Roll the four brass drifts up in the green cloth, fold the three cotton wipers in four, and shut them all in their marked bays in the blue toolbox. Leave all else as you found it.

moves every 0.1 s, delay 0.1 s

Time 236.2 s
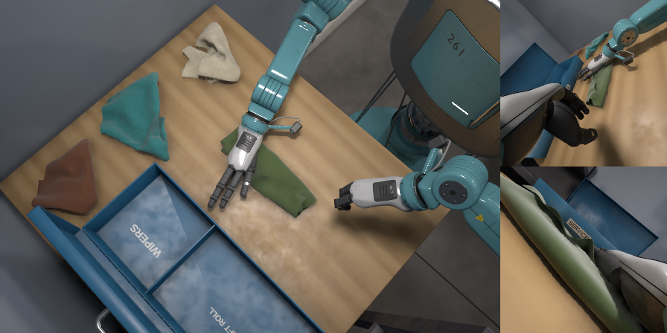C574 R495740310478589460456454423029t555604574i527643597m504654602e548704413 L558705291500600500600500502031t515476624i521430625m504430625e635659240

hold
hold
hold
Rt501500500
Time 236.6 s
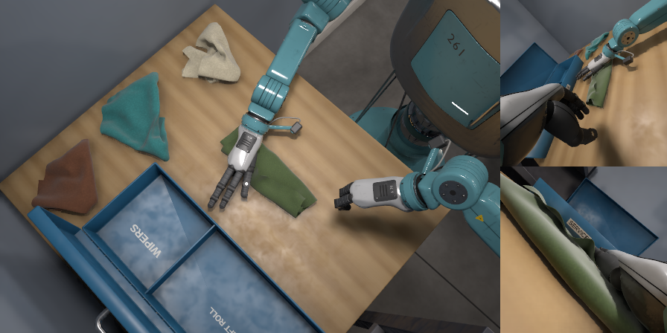C574 R495740310477589460456454423030t556604574i527643597m504654602e548704413 L558705291500600500600500502031t515476624i521430625m504430625e635659240

hold
Rt502500500
Rt498501500
hold
Rt499500500
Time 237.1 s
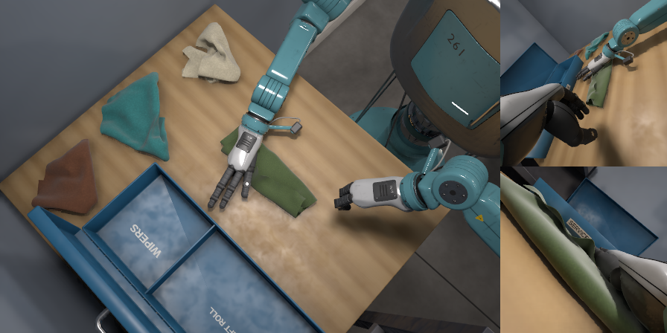C574 R495740310477589460456454423030t556604574i527643597m504654602e548704413 L558705291500600500600500502031t515476624i521430625m504430625e635659240

Rt501500500
hold
Rt501500500
hold
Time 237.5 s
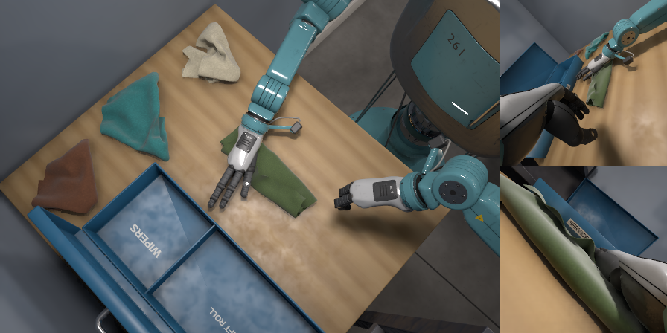C574 R495740310478589460456454423030t557604574i527643597m504654602e548704413 L558705291500600500600500502031t515476624i521430625m504430625e635659240

Rt499500500
hold
hold
hold
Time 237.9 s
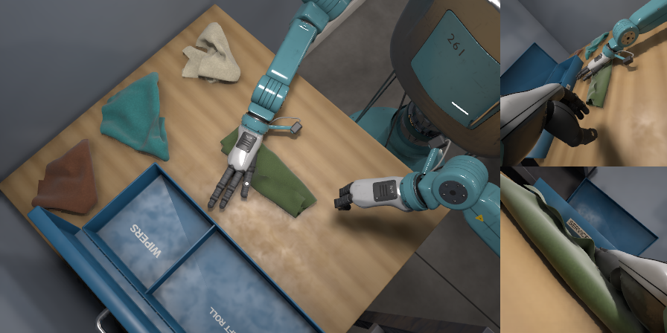C574 R495740310477589460456454423029t555604574i527643597m504654602e548704413 L558705291500600500600500502031t515476624i521430625m504430625e635659240

hold
hold
hold
hold
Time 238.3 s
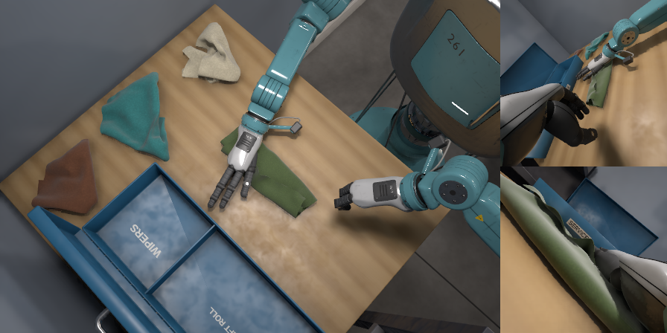C574 R495740310478589460456454423030t555604574i527643597m504654602e548704413 L558705291500600500600500502031t515476624i521430625m504430625e635659240

hold
hold
hold
Rt500500501
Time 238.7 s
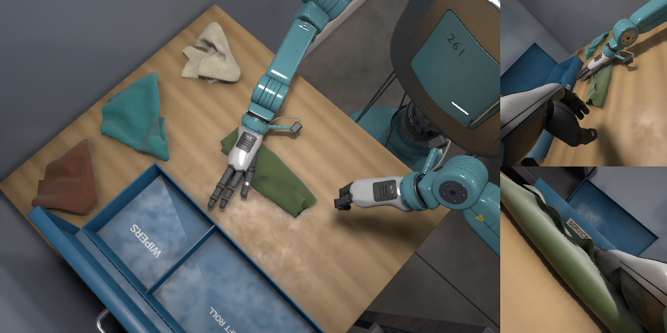C574 R495740310478589460456454423030t555604574i527643597m504654602e548704413 L558705291500600500600500502031t515476624i521430625m504430625e635659240

hold
hold
hold
Rt501500500
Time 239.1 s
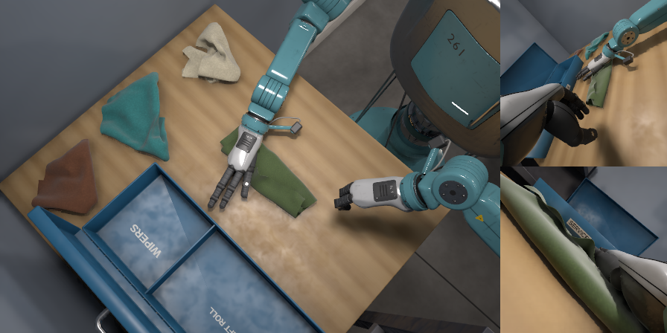C574 R495740310477589460456454423030t556604575i527643597m504654602e548704413 L558705291500600500600500502031t515476624i521430625m504430625e635659240

hold
hold
Rt497501500
hold
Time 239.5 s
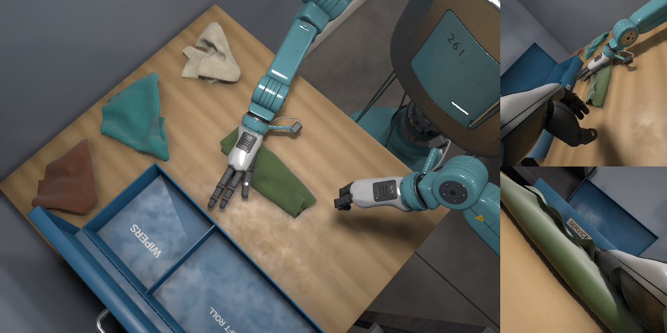C574 R495740310477589460456454423030t557603575i527643597m504654602e548704413 L558705291500600500600500502031t515476624i521430625m504430625e635659240

hold
Rt500500499
hold
hold
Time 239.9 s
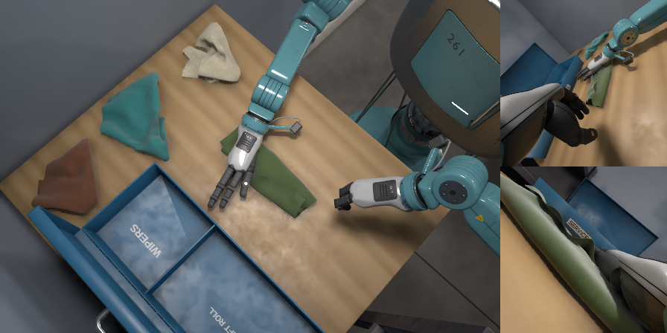C574 R495740310477589460456454423029t554604574i527643597m504654602e548704413 L558705291500600500600500502031t515476624i521430625m504430625e635659240

Rt502500500
hold
hold
hold
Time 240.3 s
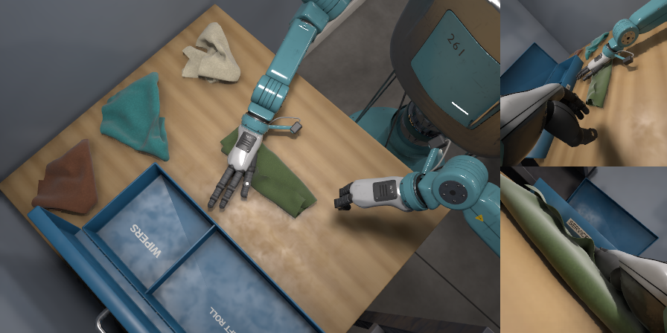C574 R495740310478589460456454423029t556604574i527643597m504654602e548704413 L558705291500600500600500502031t515476624i521430625m504430625e635659240

Rt500500501
R500498500
R501493501
R504487505t497501500
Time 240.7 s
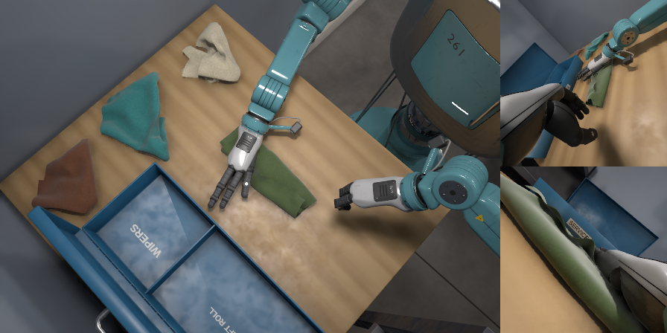C574 R495740310477589460456454423030t557603574i527643597m504654602e548704413 L558705291500600500600500502031t515476624i521430625m504430625e635659240

R512484509t496502500
R518485513
R522491516t501500500
R523496517t501500500
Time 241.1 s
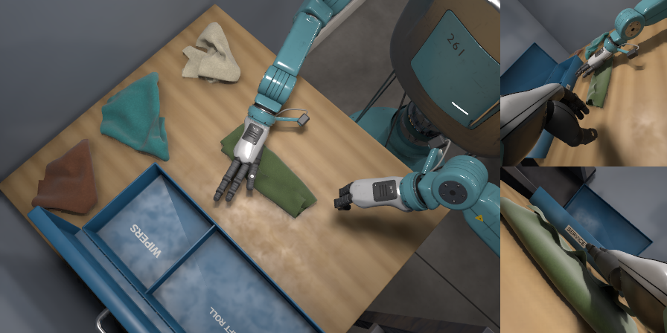C574 R501734315477589460456454423029t553605574i527643597m504654602e552705420 L558705291500600500600500502031t515476624i521430625m504430625e635659240

R524499517
R524500517t501499500
R525501517
R525501517t501500500
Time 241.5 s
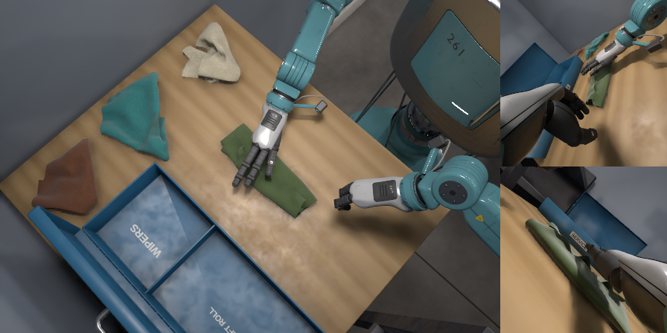C574 R511733322477589460456454423029t555604574i527643597m504654602e560707428 L558705291500600500600500502031t515476624i521430625m504430625e635659240

R524501517
R524502517
R524504517
R521507515
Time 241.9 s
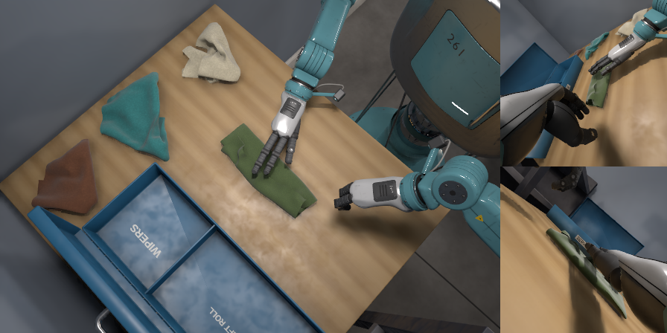C574 R522734330477589460456454423029t556604574i527643597m504654602e569708436 L558705291500600500600500502031t515476624i521430625m504430625e635659240

R516513512
R510515507
R505514504
R502509501501501500500
